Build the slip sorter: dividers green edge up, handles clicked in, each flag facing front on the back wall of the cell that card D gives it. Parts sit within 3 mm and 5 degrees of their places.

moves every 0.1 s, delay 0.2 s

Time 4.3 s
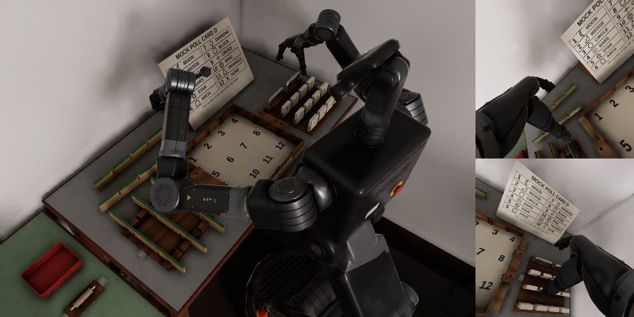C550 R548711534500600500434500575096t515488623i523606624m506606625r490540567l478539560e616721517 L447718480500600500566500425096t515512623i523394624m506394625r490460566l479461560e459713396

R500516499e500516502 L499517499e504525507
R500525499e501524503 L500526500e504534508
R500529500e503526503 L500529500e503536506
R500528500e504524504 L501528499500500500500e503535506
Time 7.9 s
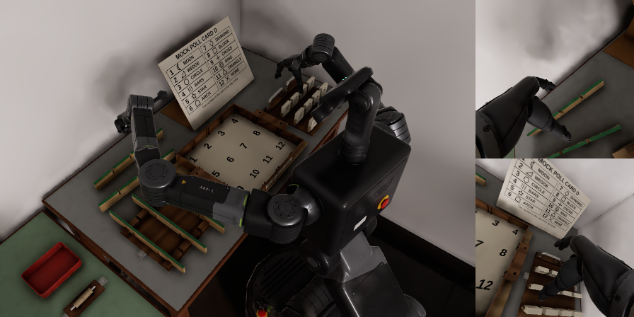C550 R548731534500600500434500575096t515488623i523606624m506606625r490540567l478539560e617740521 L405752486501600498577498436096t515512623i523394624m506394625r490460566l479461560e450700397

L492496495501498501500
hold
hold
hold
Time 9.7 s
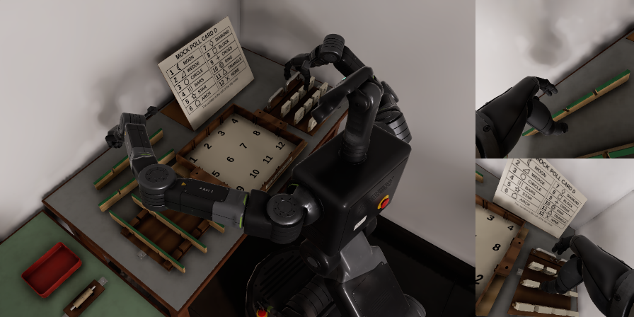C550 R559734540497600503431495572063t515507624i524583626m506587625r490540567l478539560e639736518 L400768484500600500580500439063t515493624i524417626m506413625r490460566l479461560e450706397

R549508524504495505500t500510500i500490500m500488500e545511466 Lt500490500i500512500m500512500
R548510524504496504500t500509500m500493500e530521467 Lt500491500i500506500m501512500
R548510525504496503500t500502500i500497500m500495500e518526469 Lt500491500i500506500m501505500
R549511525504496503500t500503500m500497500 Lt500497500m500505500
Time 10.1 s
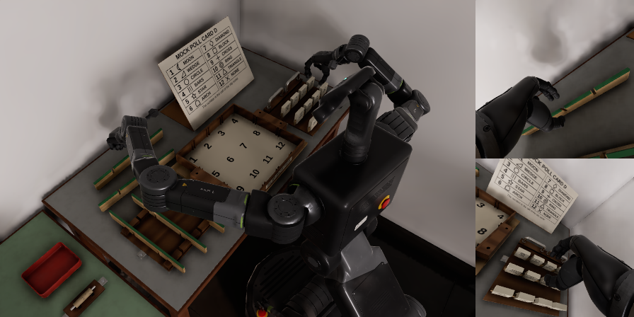C550 R579738550490599508427487567036t515521624i524570626m506573625r490540567l478539560e659740506 L400769484500600501580500440035t515479624i524431626m506429625r490460566l479461560e450707397

R549510524505495504500i500498500r500500499 Lt500497500
R548511523505495504500t500509499i499495499m500496499r500501498l500500498 Lt500498499i500502499m500503499r500499499l500500499
R542510520504496503500t500501500i500499500m500499500r500500499l501500500 Lt501491498i499504499m500505499r500499498l500500498
R535511516503497502500i500502500 Lt500499500i500501500m500501500r500499500l500500499
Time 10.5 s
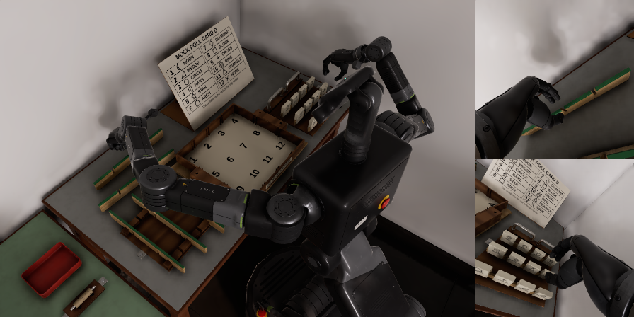C550 R598742561483598513424478561029t515524624i524568625m506569625r490540566l478539559e662750495 L400769484500600500580500440026t515474624i524434625m506433625r490460566l479461560e450707397

R523511510t500497500r500500501l500500501 Lt500496500i500502500m500502500r500500499
R513510505t500499500 Lt499503501i500497500m500498500r500500501l500500501
R505505502 Lm500498500
R501501500500500500500
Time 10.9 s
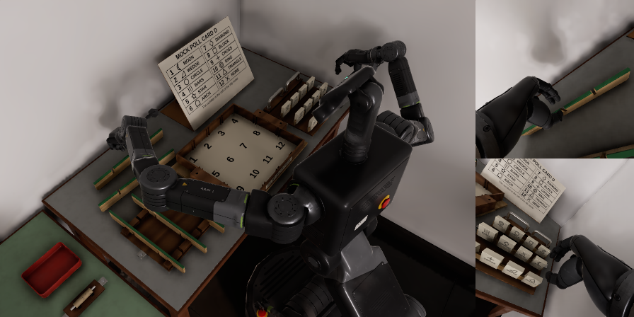C550 R608747566480597515423475559030t515524624i524569625m506569625r490540566l478539560e662753491 L400769484500600500580500440019t515470624i524436625m506436625r490460565l479461559e450707397

hold
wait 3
R500498498
R500497497 L499499499
hold
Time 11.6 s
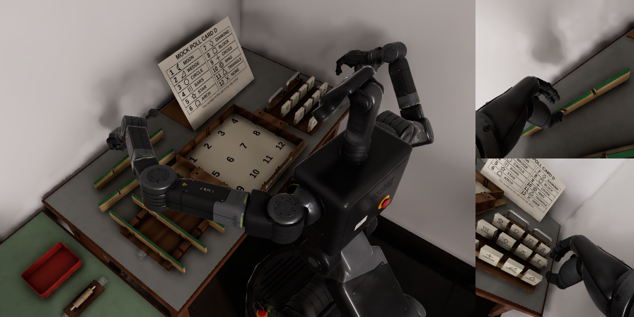C550 R608748567480597515423475559030t515524624i524570625m506569625r490540566l478539560e662754491 L400769484500600500580500440024t515473624i523433625m506434625r490460566l479461560e450707397

hold
R500498499 L500499498
hold
hold
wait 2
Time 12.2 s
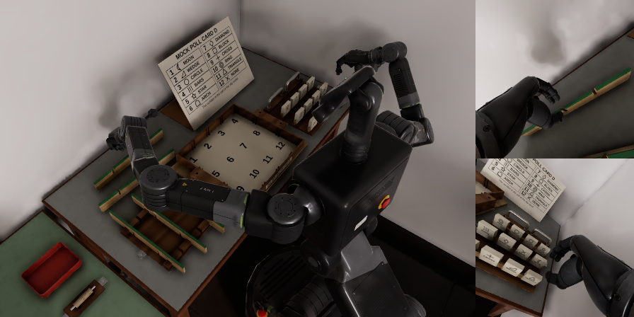C550 R608747566480597515423475559030t515524624i524570625m506569625r490540566l478539560e662753491 L400769484500600500580500440024t515473624i523433625m506434625r490460566l479461560e450707397

hold
L500508500500501500500t500498500i500499500
L500517501t501494499i500501500m500502500r500500499l500500499
L501526501t500499500i500499500m500500501r499500500l501500500
L500527500500500500500t500495499i500502500m500502500r500500499l500500499
L500525499t500503500m500501500r500500501l500500501
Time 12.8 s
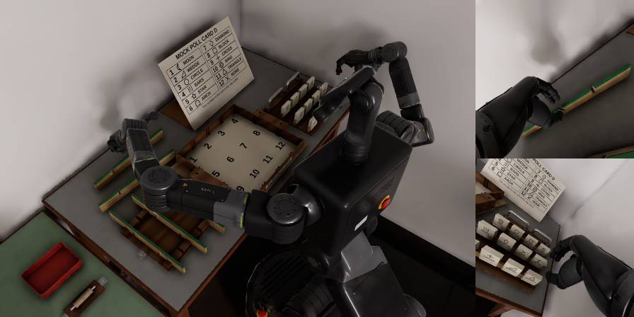C550 R608747566480597515423475559030t515524624i524570625m506569625r490540566l478539560e662753491 L400776484500600500580500439021t515469624i523433625m506434625r490460566l479461559e450710398

L500518499m500501500
L500509498m500499500
Lt500501501m500499500
L500499498
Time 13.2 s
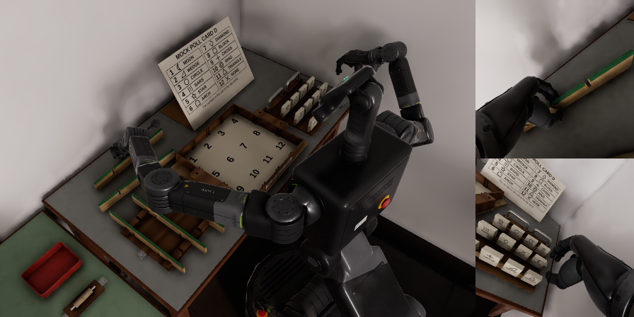C550 R608747566480597515423475559030t515524624i524570625m506569625r490540566l478539560e662753491 L400783485500600500579500439021t515472624i523435625m506435625r490460566l479461560e451715400

Lt500499500i500501500m500503500
Lt500494500i500503501m500505500
Lm500505500
Li500504500m500505500
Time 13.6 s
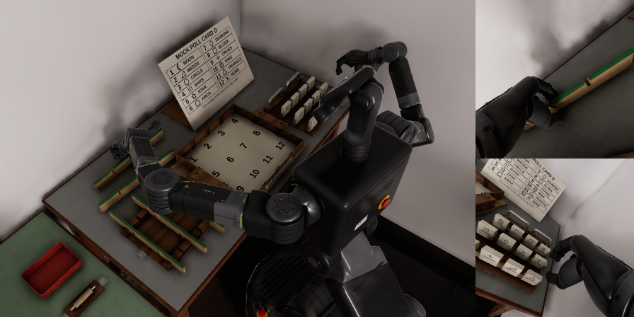C550 R608747566480597515423475559030t515524624i524570625m506569625r490540566l478539560e662753491 L400783484500600500579500439019t515470624i523436625m506437625r490460566l479461560e451715400

Lt500495500i500506500m500505500
Lt500496500i500506500m500505500
Lt500495500i500506500m500505500
Lt499500500i500507500m500505500
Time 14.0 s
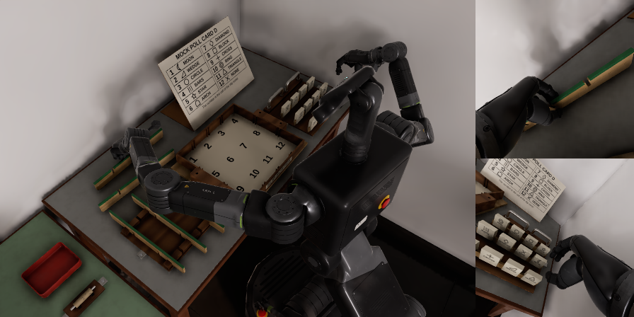C550 R608747566480597515423475559030t515524624i524570625m506569625r490540566l478539560e662753491 L400783484500600500579500439007t515464625i523442626m506443625r490460566l479461560e451715400

Lt500498499i500504499m500501499
Lt500493497m500502498r500500499l500500499
Lt501487496i499503498m500503498r500500497l501500497
Lt501485495i499505498m499505498
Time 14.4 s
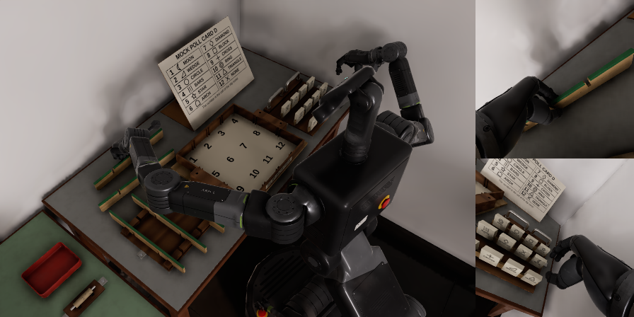C550 R608747566480597515423475559030t515524624i524570625m506569625r490540566l478539560e662753491 L400783484500600500579500439003t515463624i524446626m506446625r490460566l478461559e451715400

Lr500500497l501499497
Li498507497m499506497r500500497l501500497
L500493499r500500497
L501484499r500500497l500500498
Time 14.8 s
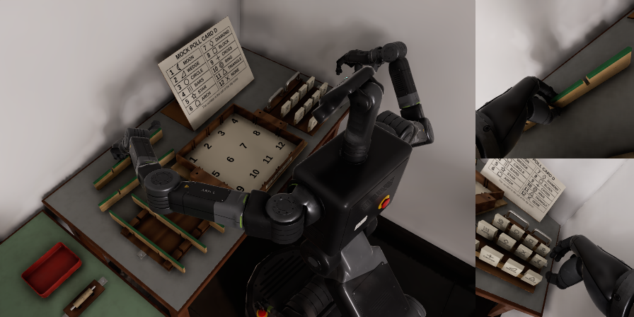C550 R608747566480597515423475559030t515524624i524570625m506569625r490540566l478539560e662753491 L400783484500600500579500439001t515462624i524445626m506445625r490460562l479460556e451715400

L508471500e495482495
L519462502t502488496r500500497l500500498
L532462504
L544470505r500499498l500499498
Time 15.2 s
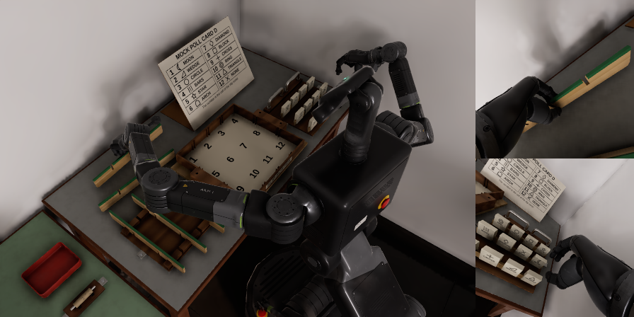C550 R608747566480597515423475559030t515524624i524570625m506569625r490540566l478539560e662754491 L405772485500600500579500439001t515462624i523445625m506445625r490460559l479461553e450709397

L552483507500500500500
L554491507e501488500
L556495508r499499499l500499499
L557496508500500500500
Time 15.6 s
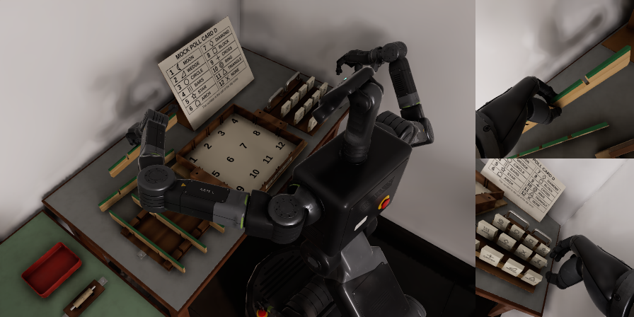C550 R608747566480597515423475559030t515524624i524570625m506569625r490540566l478539560e662753491 L422766488499600500580501440001t515462624i523445625m506446625r491459558l479460552e449703395

L556498507500500500500
L555497507r500499499
L555496507501500500500e506495518
L556497507e508494522
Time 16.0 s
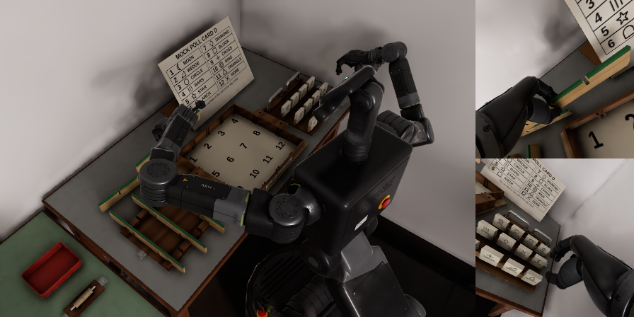C550 R608747566480597515423475559030t515524624i524570625m506569625r490540566l478539560e662753491 L444764491499600501580502440001t515462624i523445625m506446625r490458557l478459551e450701399

L556496507e510495525
L555497507500500500500e512498527
L555497507e515498530
L555498507e517498531
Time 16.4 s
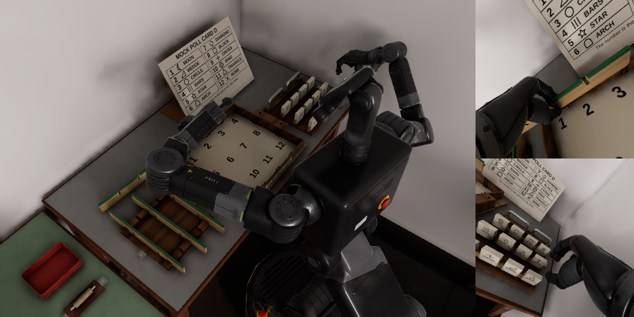C550 R608747566480597515423475559030t515524624i524570625m506569625r490540566l478539560e662754492 L466763495498600502580503440001t515462624i523445625m506446625r490458556l478459551e454700408

L551498507500500500500
L546500506
L534504504
L521508501500500500500
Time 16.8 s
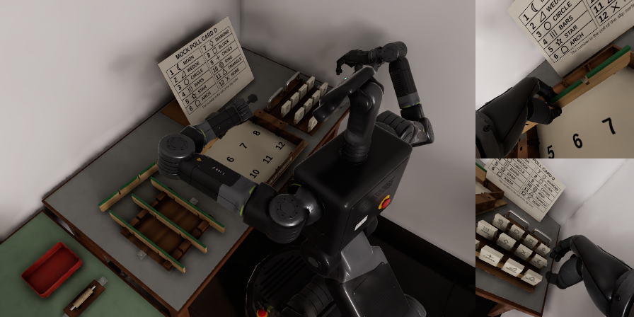C550 R608747566480597515423475559030t515524624i524570625m506569625r490540566l478539560e662753491 L489763499498600502580503440001t515462624i523445625m506446625r490458556l478459551e461700420

L509508500
hold
hold
hold
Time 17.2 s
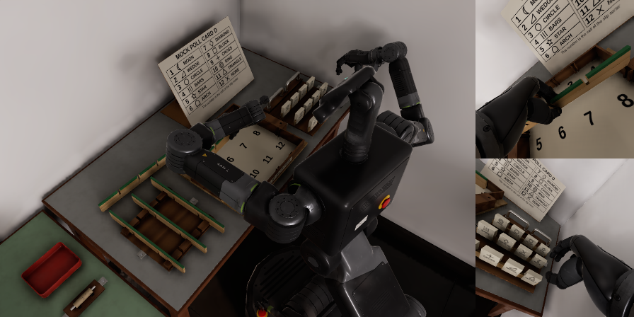C550 R608747566480597515423475559030t515524624i524570625m506569625r490540566l478539560e662753491 L493766499498600502580503440001t515462624i523445625m506446625r490458556l478459551e463702423

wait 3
L500500499500501501500
L500501499499502502500
L501502499499502502500
L500503499
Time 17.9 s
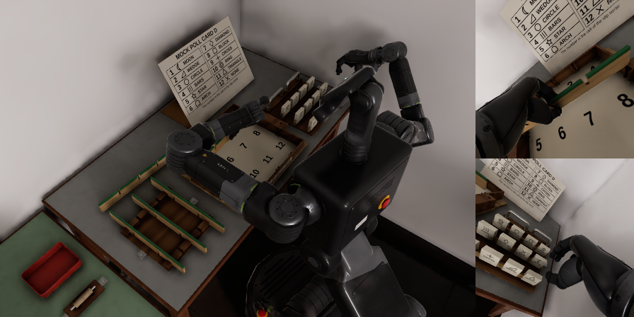C550 R608747566480597515423475559030t515524624i524570625m506569625r490540566l478539560e662753491 L493767499496600501579504439001t515462624i523445625m506446625r490458556l478459551e463702424

L500504499
L500505499
L500505499
L499504499
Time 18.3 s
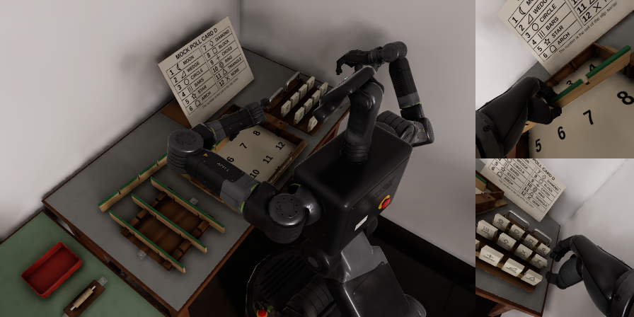C550 R608747566480597515423475559030t515524624i524570625m506569625r490540566l478539560e662753491 L493769499496600501579504438001t515462624i523445625m506446625r490458556l478459551e464703424

L499502499
L500501498
L501501498
L500502499
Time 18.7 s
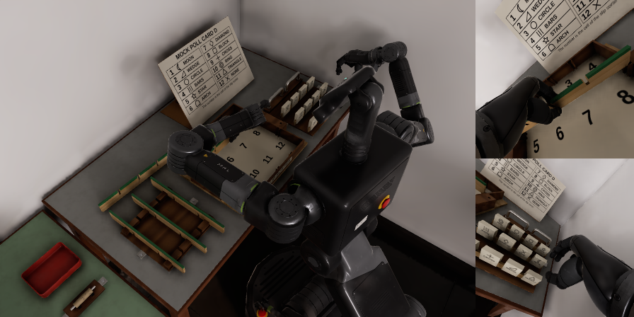C550 R608747566480597515423475559030t515524624i524570625m506569625r490540566l478539560e662753491 L493770499496600501579504438001t515462624i523445625m506446625r490458556l478459551e464704424

hold
L500501499
L500500499
hold
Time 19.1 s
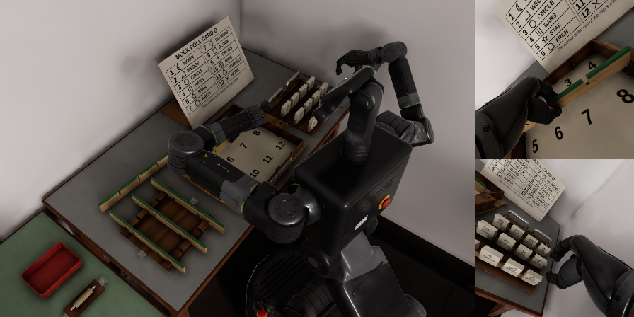C550 R608747566480597515423475559030t515524624i524570625m506569625r490540566l478539560e662753491 L493771499496600501579504438001t515462624i523445625m506446625r490458556l478459551e464704424

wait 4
L500500498
L500501498e501498501
L500503498e501499501
L500503499t501489496i499508497r500499500l500499500e501500501
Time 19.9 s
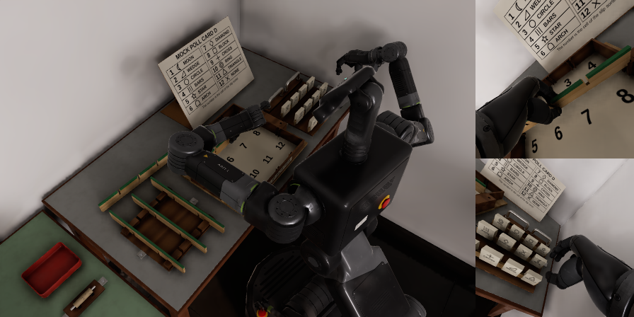C550 R608747566480597515423475559030t515524624i524570625m506569625r490540566l478539560e662753491 L493771499496600501579504438001t515462624i523445625m506445625r490458556l478459551e464704424

L500504499
L500504499
L500505499
L500505499
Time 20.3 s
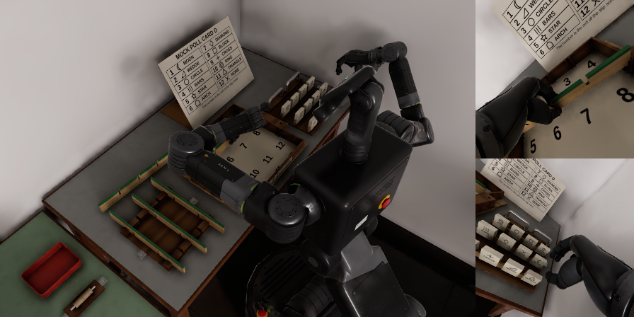C550 R608747566480597515423475559030t515524624i524570625m506569625r490540566l478539560e662753491 L493773499496600501579504438001t515462624i524446625m506446625r490457556l478458551e464705425

L500504498
L500504498
L500504499
L500505499
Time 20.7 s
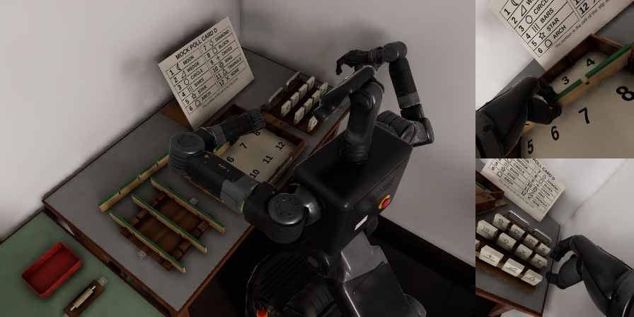C550 R608747566480597515423475559030t515524624i524570625m506569625r490540566l478539560e662753491 L493776499496600501579504438001t515462624i524446625m506445625r490457556l478458551e464706425

L500504499
L500504499
L500504499
L500505499
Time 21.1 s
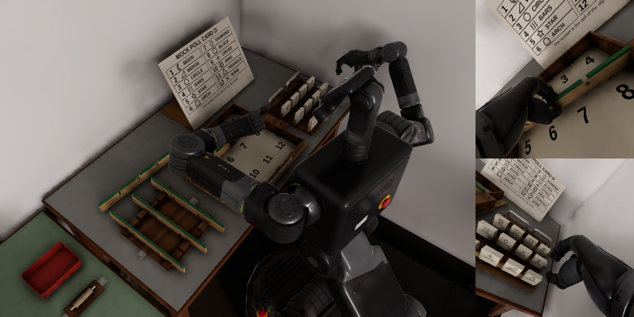C550 R608747566480597515423475559030t515524624i524570625m506569625r490540566l478539560e662753491 L493778499496600501579504438001t515462624i524446625m506446625r490457556l478458551e465708425

L500504498
hold
hold
hold
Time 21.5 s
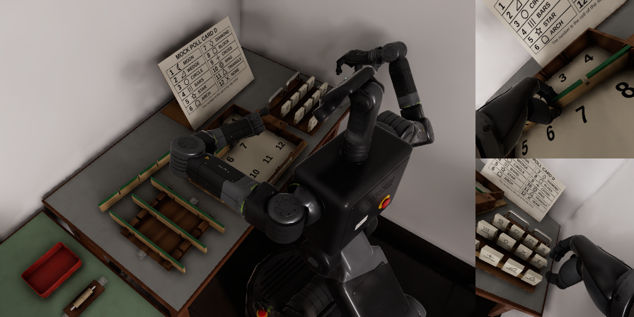C550 R608747566480597515423475559030t515524624i524570625m506569625r490540566l478539560e662753491 L493780499496600501579504438001t515462624i524446625m506446625r490457556l478458551e465709425

L500501499
L500502499
hold
hold
R499499499
hold
hold
L500499499
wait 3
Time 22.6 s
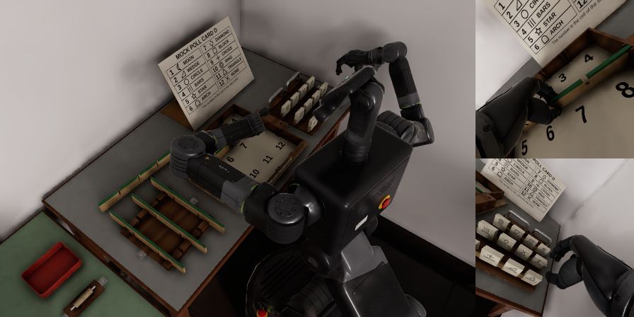C550 R608747566480597515423475559030t515524624i524570625m506569625r490540566l478539560e662753491 L493780499496600501579504438001t515462624i524446626m506446625r490457556l478458551e465709425

L500499499
hold
Li498509497
hold
Lt501492498i498506498m500504499
Lt500498499i500502499m500501499
Lt500501500i500499500m500499500
Lt500501500i500498500m500498500
Lt500502500i500498500m500498500
Lt500502500i500497500m500498500
Lt500504500i500496500m500496500
Lt500502500i500495500m500496500r500501502l500501501
Lt500502500r500502503l501502503
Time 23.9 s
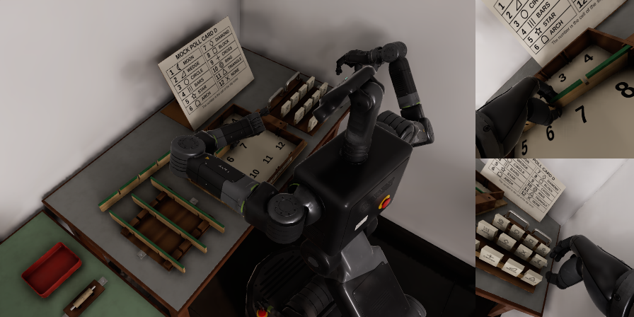C550 R608747566480597515423475559030t515524624i524570625m506569625r490540566l478539560e662753491 L493780499496600501579504438008t515465624i524442626m506443625r490457556l478458551e465709425

Lm500498500r500503504l501502506
L499497499t500503500i500498500m500497500r500501506l500501503
L499488499t500504500i500497499m500496500r500501505
L499477498r500500504l500500502
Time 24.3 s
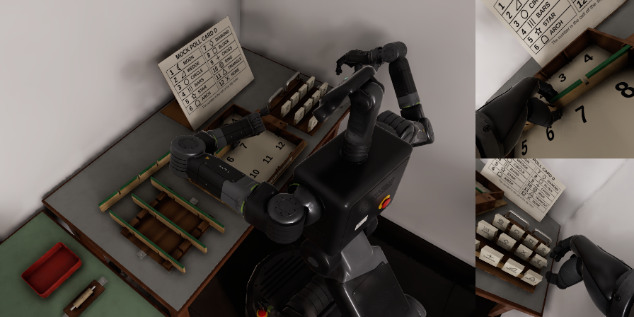C550 R608747566480597515423475559030t515524624i524570625m506569625r490540566l478539560e662753491 L493780499496600501579504438014t515467624i524438626m506439625r490460560l479460555e465709425

L499461498i500498500
L497450497r500500502e496471494
L491444495l500500502e493467488
L482448490t500502500i500499500m500498500e490471482
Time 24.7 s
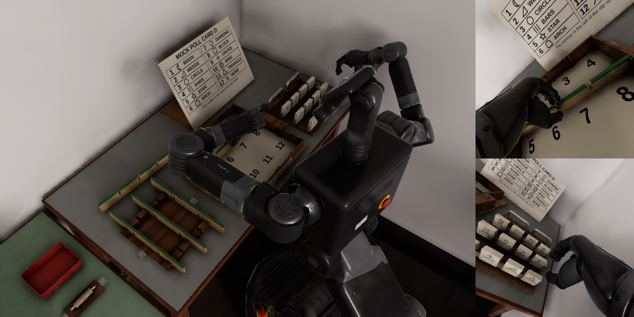C550 R608747566480597515423475559030t515524624i524570625m506569625r490540566l478539560e662753491 L492769499496600501579504438021t515471624i524435625m506435625r490460565l478460557e463702423

L469458484500501499500e483478470
L459470479l501501501e480486463
L451482476500501499500e478492456
L449492475499501499500
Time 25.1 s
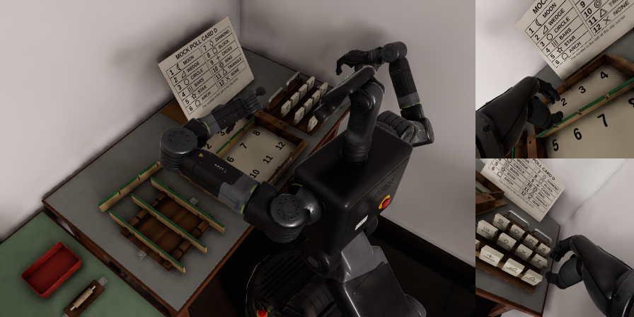C550 R608747566480597515423475559030t515524624i524570625m506569625r490540566l478539560e662753491 L482749494496600501578504438024t514473624i524434625m506433625r490460566l478460559e457692412

L448499474499501499500
L448499475500501499500
L447499474500501499500e488505457
L447499474e491504459
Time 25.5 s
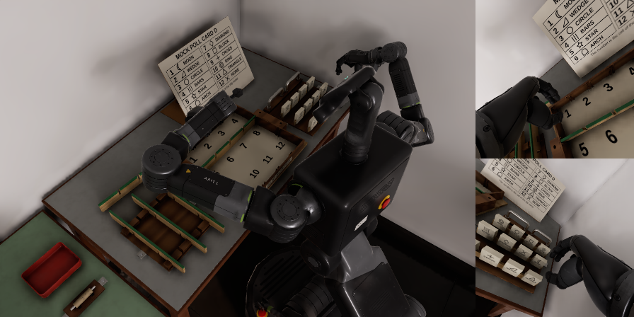C550 R608747566480597515423475559030t515524624i524570625m506569625r490540566l478539560e662753491 L462747484498600500577502437024t514473624i524434625m506433625r490460566l479461560e450693395

L447500474500501500500e494502462
L448500475500501500500
L448500474500501499500
L448501474500501499500
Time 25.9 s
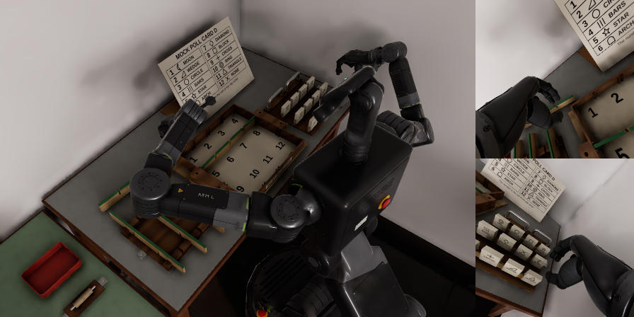C550 R608747566480597515423475559030t515524624i524570625m506569625r490540566l478539560e662753491 L443748475498600500576501435024t514473624i524434625m506433625r490460566l479461560e447695379

L449506475500501499500
L452513477
L460523480500501500500e500508485
L471529485
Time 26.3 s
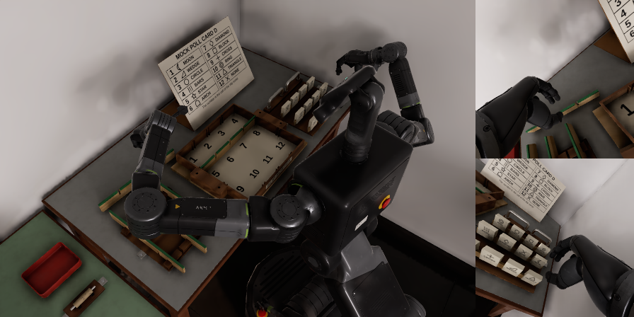C550 R608747566480597515423475559030t515524624i524570625m506569625r490540566l478539560e662753491 L421750464500600500575500434024t514473624i524434625m506433625r490460566l479461560e447699369

L482534491
L490534495
L495529497
L499520499
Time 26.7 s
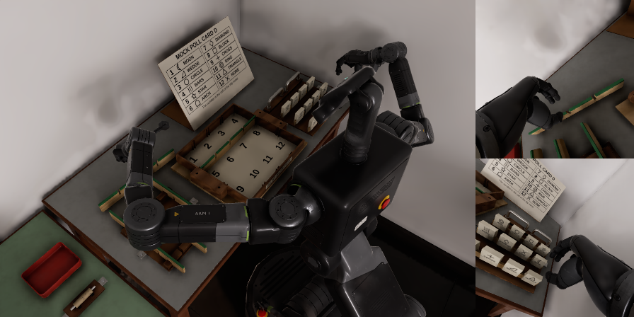C550 R608747566480597515423475559030t515524624i524570625m506569625r490540566l478539560e662753491 L412763460500600500575500434024t514473624i524434625m506433625r490460566l479461560e447703367

L500510499
hold
hold
hold
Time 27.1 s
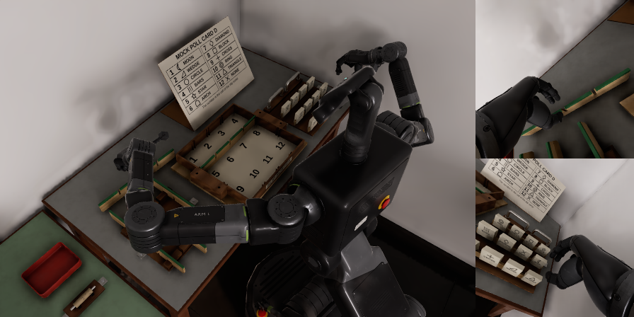C550 R608747566480597515423475559030t515524624i524570625m506569625r490540566l478539560e662753491 L412769460500600500575500434024t514473624i524434625m506433625r490460566l479461560e447705367

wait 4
L500499500
hold
hold
L500509500t501498500i500501500
L500518501t501494499i499503499m500503499r500500499l500500499
L500527500500501499500t501499500i500501500m500501500r499500500l500499500
L500528500t500495499i500502499m500503499r500500499l500500499
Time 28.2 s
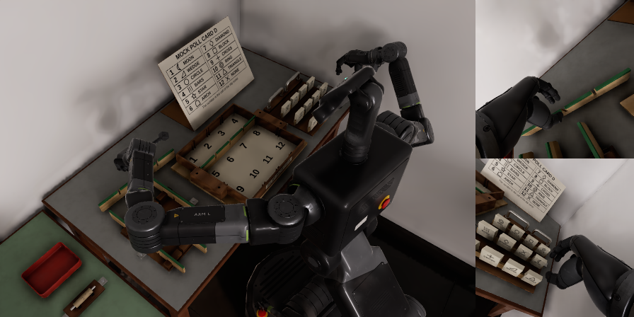C550 R608747566480597515423475559030t515524624i524570625m506569625r490540566l478539560e662753491 L412772460500600500575500434022t515471624i524435625m506434625r490460566l479461559e447707368

L501525500t500502501i500499501m500500501r500500501l500500501e500507505
L501518500
L500509500
L500503499
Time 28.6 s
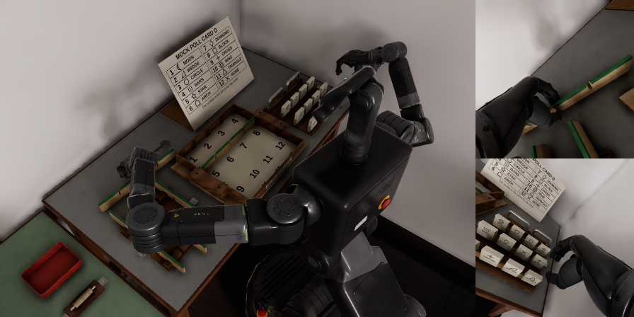C550 R608747566480597515423475559030t515524624i524570625m506569625r490540566l478539560e662753491 L412782460501600500574499433020t515470624i523435626m506435625r490460566l479461560e447710370

Lt500501500
Lt500497500i500504500m500503500
Lt500494500i500506500m500505500
Li500506500m500505500
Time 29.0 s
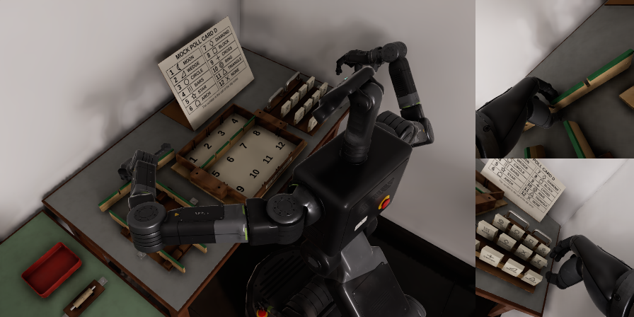C550 R608747566480597515423475559030t515524624i524570625m506569625r490540566l478539560e662753491 L412783460501600500574500433021t515471625i523436626m506435626r490460567l479461560e447710370

Lt500495500i500507500m500506500
Lt500495500i500507500m500506500
Lt500495500i500507500m500506500
Lt500500499i500506499m500506499
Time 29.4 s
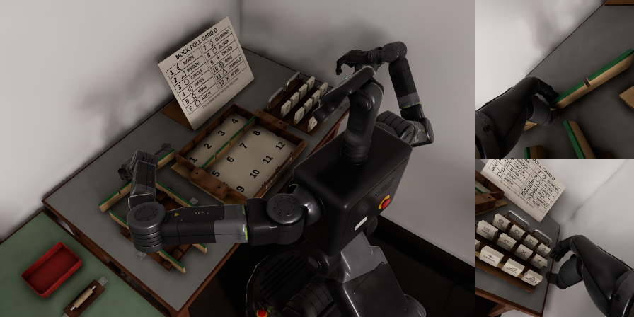C550 R608747566480597515423475559030t515524624i524570625m506569625r490540566l478539560e662753491 L412783460501600500574499433006t515465625i524444626m506443626r490460567l479461560e447710370

Lt500497499i500504499m500501499
Lt500492497i499505498m500502498r500500498l500500499
Lt501485496i499505498m500503498r500500497l501500497
Lt501484495i498506497m500505498
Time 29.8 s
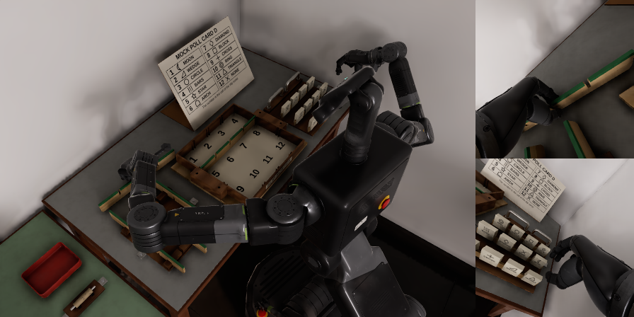C550 R608747566480597515423475559030t515524624i524570625m506569625r490540566l478539560e662753491 L412783460501600500574499433003t515465625i524447626m506446625r490460566l478461560e447710370

Li498507497r500500497l501499497
Lt501487496i498508497m499506497r500500497l501500497
Lr500500497
Lr500500497l500500498
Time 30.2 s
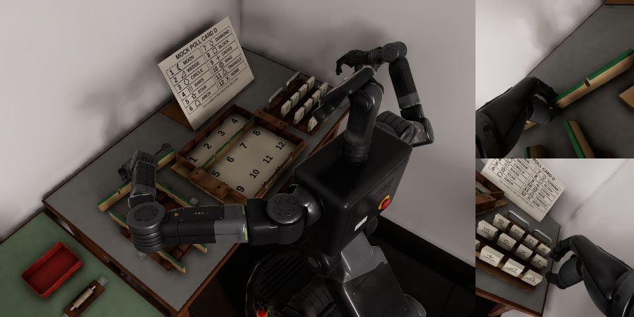C550 R608747566480597515423475559030t515524624i524570625m506569625r490540566l478539560e662753491 L412783460501600500574499433001t515463624i524446626m506446625r490460562l479460555e447710370

hold
L500494499r500499497l500500498
L501484499
L507470501r500499498l500499498
L517460503
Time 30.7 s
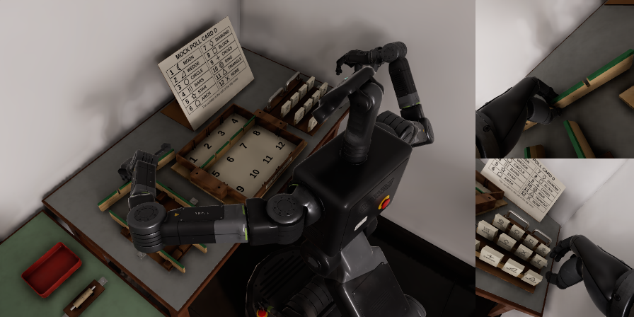C550 R608747566480597515423475559030t515524624i524570625m506569625r490540566l478539560e662753491 L412781460501600500574499433001t515463625i524447626m505446625r490460558l479460553e447709369

L530460506501499500500r499499499
L542468508e500486500
L551480510500498500500t502486495r500499499l500499499e500489507
L554490511e500494514
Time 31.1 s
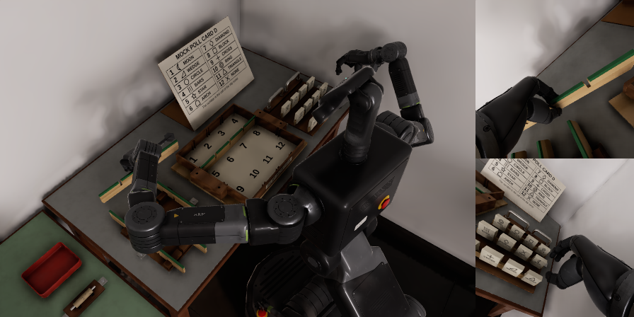C550 R608747566480597515423475559030t515524624i524570625m506569625r490540566l478539560e662753491 L423767462500600501575500434001t515463625i524447626m505446625r490459557l478459552e447704367

L556496511500499500500e500498519
L555499511500499500500m500506497r499499499e500499523
L555499511500499500500e500499525
L556498511500499500500e502499532
